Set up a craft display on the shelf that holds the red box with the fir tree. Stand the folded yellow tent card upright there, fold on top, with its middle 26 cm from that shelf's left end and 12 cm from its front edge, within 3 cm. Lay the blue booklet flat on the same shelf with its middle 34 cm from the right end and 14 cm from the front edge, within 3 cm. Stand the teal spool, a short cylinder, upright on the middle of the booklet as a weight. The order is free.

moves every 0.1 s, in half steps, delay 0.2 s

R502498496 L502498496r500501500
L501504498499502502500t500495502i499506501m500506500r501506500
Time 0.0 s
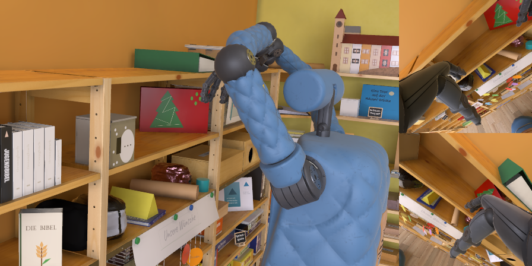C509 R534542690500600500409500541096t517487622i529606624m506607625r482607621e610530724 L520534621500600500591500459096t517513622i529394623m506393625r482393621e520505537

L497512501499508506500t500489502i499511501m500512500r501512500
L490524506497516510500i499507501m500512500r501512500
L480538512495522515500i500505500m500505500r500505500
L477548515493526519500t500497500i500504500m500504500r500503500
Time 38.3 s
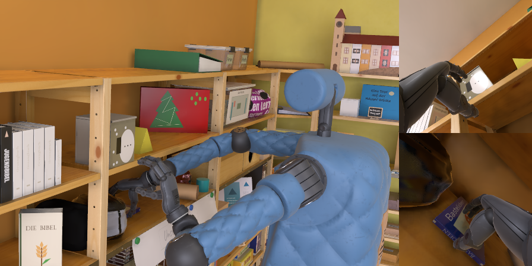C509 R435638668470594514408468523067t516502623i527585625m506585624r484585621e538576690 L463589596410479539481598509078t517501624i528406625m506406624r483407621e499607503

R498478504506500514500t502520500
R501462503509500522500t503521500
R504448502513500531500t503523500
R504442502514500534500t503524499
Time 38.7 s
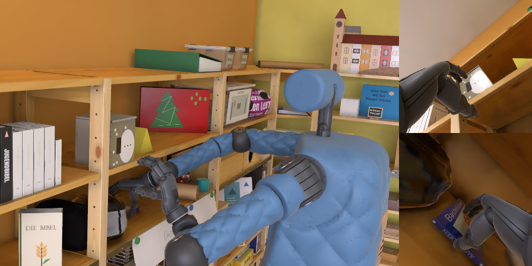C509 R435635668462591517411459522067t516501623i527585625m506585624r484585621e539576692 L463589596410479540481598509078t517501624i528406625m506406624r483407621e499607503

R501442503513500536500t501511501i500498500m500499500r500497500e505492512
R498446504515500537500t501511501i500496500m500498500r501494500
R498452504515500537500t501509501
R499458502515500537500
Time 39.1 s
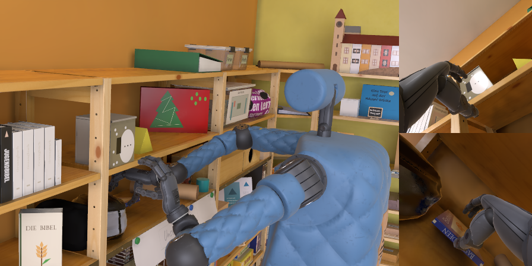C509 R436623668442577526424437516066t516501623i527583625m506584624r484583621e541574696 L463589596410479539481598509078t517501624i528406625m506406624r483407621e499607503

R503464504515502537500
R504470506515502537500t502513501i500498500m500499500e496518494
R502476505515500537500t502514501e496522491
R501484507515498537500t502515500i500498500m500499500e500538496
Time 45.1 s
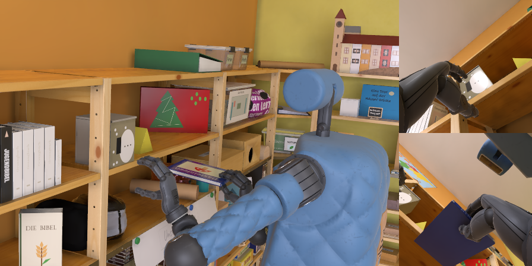C509 R525599651419453535536413466008t517534622i525560625m506559624r487557622e583624714 L463589596410479540481598509078t517501624i528406625m506406624r483407621e499607503

R499424551504500513500e513442545
R471438557503498508500e508444538
R449450561501498503500e502448530
R433460565498500499500i498480491e498456521
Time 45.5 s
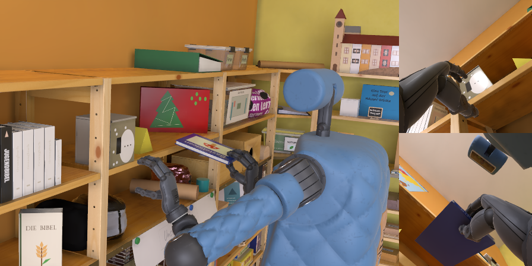C509 R525583662423444533544418463008t517534622i525560625m506559624r487557622e586612724 L463589596410479540481598509078t517501624i528406625m506406624r483407621e499607503

R426470566495500493500e497464514
R423482564493500487500e495470511
R424492562493502483500e494474508
R425500559492502480500e494484504
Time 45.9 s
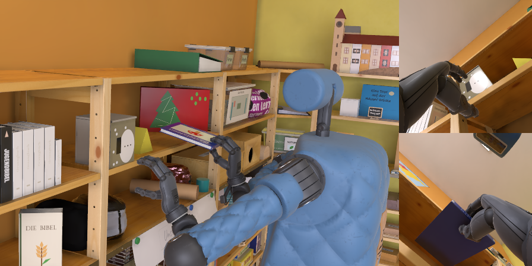C509 R509577677420450534539414466008t517534622i525560625m506559624r487557622e586603728 L463589597410479539481598509078t517501624i528406625m506406624r483407621e499607503

R441506546491502482500e495490502
R460510531492502485500e496492503
R478512516495500488500
R493516505497500492500
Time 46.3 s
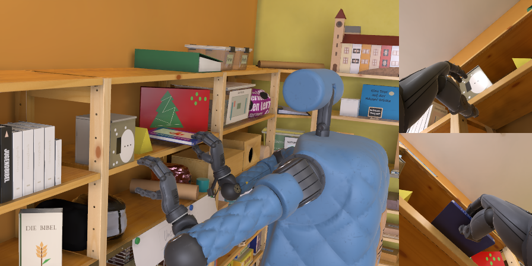C509 R495579687415463538527408471008t517534622i525560625m506559624r487557622e585600729 L463589597410479539481598509078t517501624i528406625m506406624r483407621e499607503

R500512500498500495500
R503508499498500495500t503520493i499485494m500494497r500497499
R503504499t501507498i500495498m500498499r500499500
R501502498t500499500i500501500m500501500r500501500
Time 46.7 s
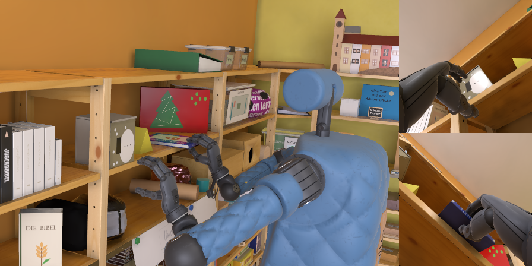C509 R494582688413470538521406474008t517534622i525560625m506558624r487556622e586601729 L463589596410479539481598509078t517501624i528406625m506406624r483407621e499607503

R501500498i500501500m500502500r500502500
Rt500498500i500501500m500502500r500503500
Rt500498500i500502500m500502500r500503500
Rt500494500i501506500m500506500r499507500
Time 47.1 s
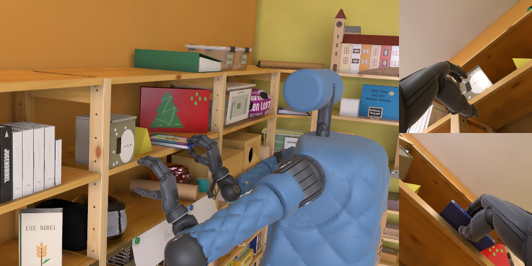C509 R494583688413470539521406473013t518532622i525563625m506561624r486558622e586601729 L463589596410479539481598509078t517501624i528406625m506406624r483407621e499607503

Rt499488500i501512499m500512500r499515499
Rt499485501i501515499m500514500r499513499
R504498497i501510500m500512500
Rr499507500
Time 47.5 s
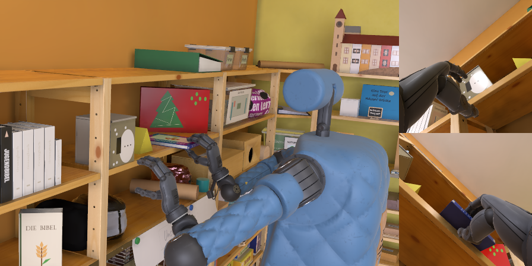C509 R493583688413470538521406473034t517522623i526573624m506571624r485571621e586601729 L463589596410479539481598509078t517501624i528406625m506406624r483407621e499607503

hold
hold
hold
hold
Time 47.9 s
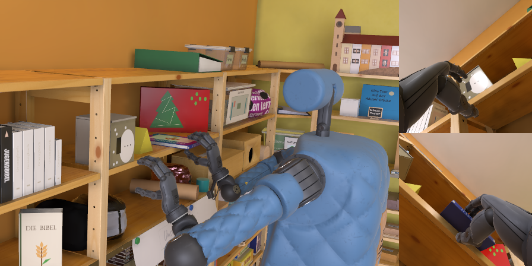C509 R494583688413470538521406473046t516515623i526578625m506578624r485578621e586601729 L463589596410479539481598509078t517501624i528406625m506406624r483407621e499607503

R505496498
R508496497
R515498497496500500500
R522498496491498500500
R532500494487496500500
R540506496482496500500
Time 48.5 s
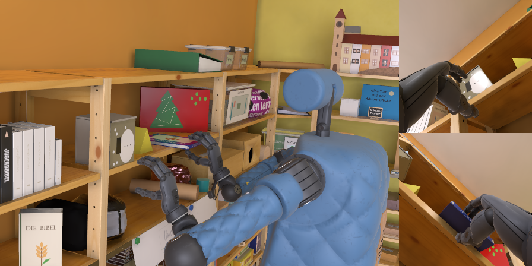C509 R495583688413471539521405476046t516515623i526578625m506578624r485578621e587602729 L463589596410479539481598509078t517501624i528406625m506406624r483407621e499607503

R538512497483496503500
R529516497487496503500
R512518499493498501500
R495518504e491502495
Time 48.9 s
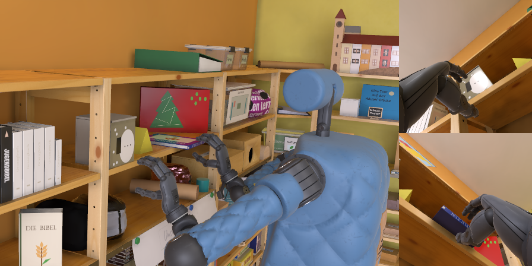C509 R502585687412474539522403486046t516515623i526578625m506578624r485578621e590604729 L463589596410479539481598509078t517501624i528406625m506406624r483407621e499607503

R477510511497500496500
R465502516496500494500
R457498519495500488500
R451496522494500486500m500499500
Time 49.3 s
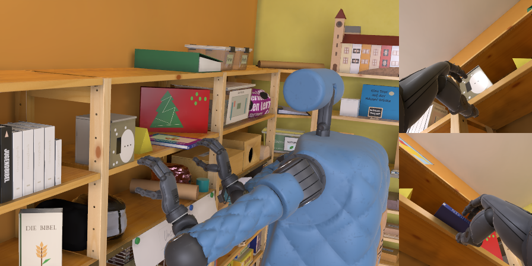C509 R500589689411477540521403491047t516515623i526578625m506579624r485578621e588604728 L463589596410479539481598509078t517501624i528406625m506406624r483407621e499607503

R451496522494500486500m500498500
R455496522494500486500i500499500e484484501
R461496519495500488500e484484501
R468498515496500491500m500497500
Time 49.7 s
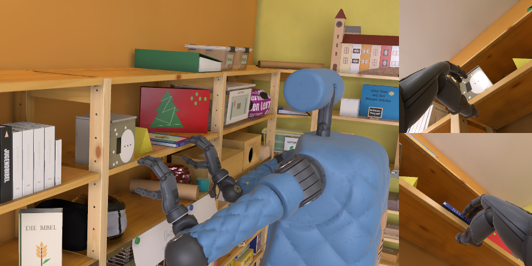C509 R489589693409488540511401495047t516515623i526579625m506580625r485578621e585602728 L463589596410479539481598509078t517501624i528406625m506406624r483407621e499607503

R479498510496500494500
R488498505498500495500m500496500
R496498503
Rm500495499
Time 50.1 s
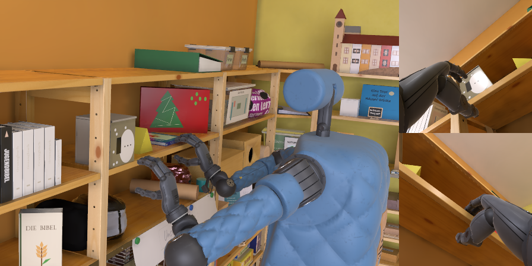C509 R483589696409494541506400498047t516515623i526578625m506580625r485578621e583601728 L463589596410479539481598509078t517501624i528406625m506406624r483407621e499607503

hold
Rm500495499
hold
R509498496m500494499
R520498492500500500500
R540498482502500505500
R559496476506500510500t500498500i500503500m500504500r500503500
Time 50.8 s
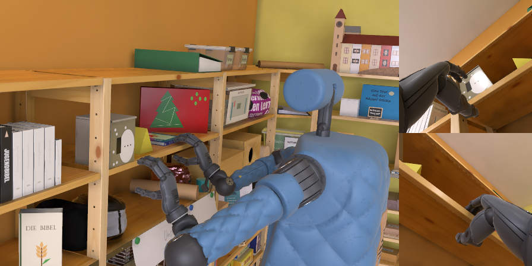C509 R483589696409495541504400498045t516515623i526578625m506577625r485578621e584601728 L463589596410479539481598509078t517501624i528406625m506406624r483407621e499607503

R568500481512500508500t500492500i501508500m500511500r499508500e529498510
R568504490514502503500t500487500i501513500m500517500r499514500
R556506504519504489500t500488500i501511500
R545510518521504477500m500508500
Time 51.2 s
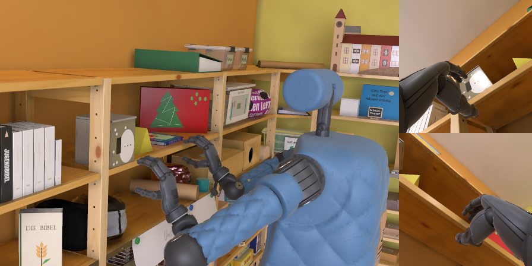C509 R495589692409489540509401492054t516511623i527583625m506581624r484583622e591601730 L463589596410479540481598509078t517501624i528406625m506406624r483407621e499607503

R538512526521504472500
R536514530522504471500
R532516534522506471500
R528522541520506470500
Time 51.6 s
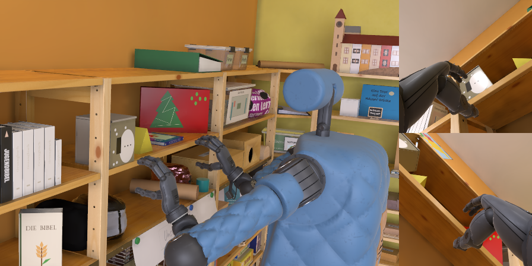C509 R504592696409498542492403477073t516502623i528591625m506592624r483592621e606594735 L463589597410479540481598509078t517501624i528406625m506406624r483407621e499607503

R527524545518504469500
R525524548518504469500
R524526550521504468500
R521526551521504468500
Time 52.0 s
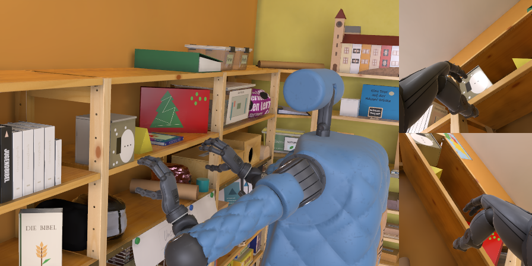C509 R510598706412512546469412463074t516501623i528591625m506592624r483592621e622586736 L463589597410479540481598509078t517501624i528406625m506406624r483407621e499607503

R515526550518504469500
R510528552518504469500
R506530555518504469500
R503530555518504469500
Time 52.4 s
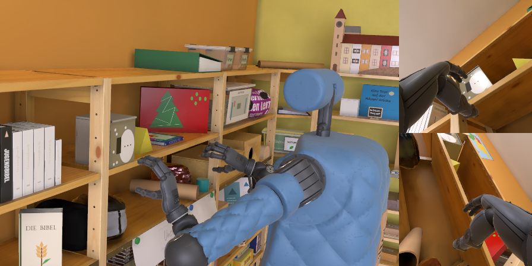C509 R514605718418526552448429453074t516501623i528591625m506592624r483592621e633580735 L463589597410479540481598509078t517501624i528406625m506406624r483407621e499607503

R503532555521504468500
R504532554521504468500
R505538552520502470500
R506544550520498470500
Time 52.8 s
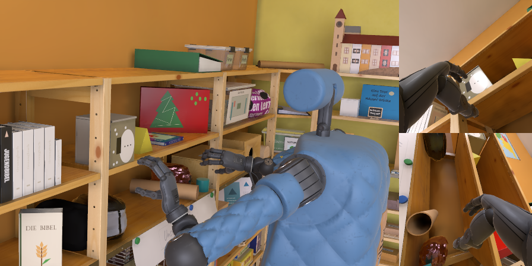C509 R515613731427536559432451445074t516501623i528591625m506592624r483592621e637578734 L463589597410479540481598509078t517501624i528406625m506406624r483407621e499607503

R509548549520494470500
R510550547522494471500
R510550547521494472500
R508546542518494473500
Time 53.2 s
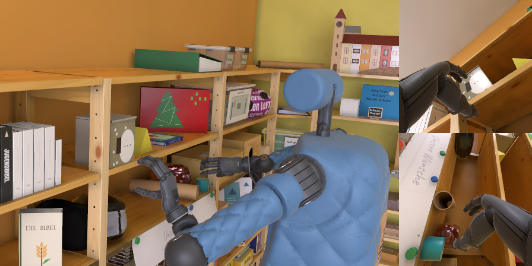C509 R516624743435542563425477438074t516501623i528591625m506592624r483592621e636578734 L463589597410479540481598509078t517501624i528406625m506406624r483407621e499607503

R507534530514494480500
R506522519511496488500
R504510509
hold
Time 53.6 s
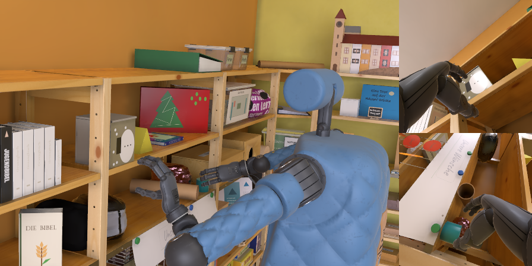C509 R517633751439545566426498433074t516501623i528591625m506592624r483592621e634579735 L463589597410479540481598509078t517501624i528406625m506406624r483407621e499607503

R502498496
hold
hold
hold
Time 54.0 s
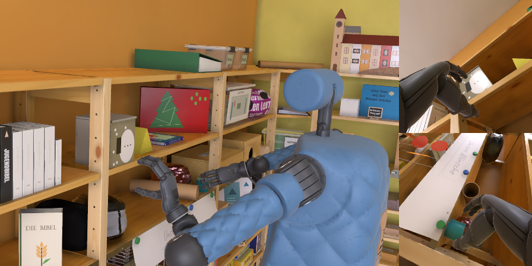C509 R518634752440545566426500433074t516501623i528591625m506592624r483592621e634579735 L463589597410479539481598509078t517501624i528406625m506406624r483407621e499607503

R502498496501500498500
hold
R502496496500500500500
hold
